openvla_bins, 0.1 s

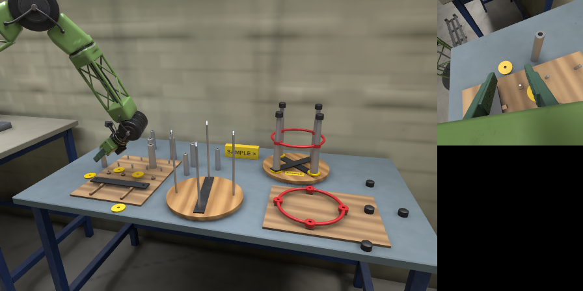R -487 46 1255, -69 50 52, 38 -36 85, 56. Base. Camera 584, -2 -93 -37

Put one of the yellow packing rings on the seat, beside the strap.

113 134 131 129 121 129 136 128 128 128
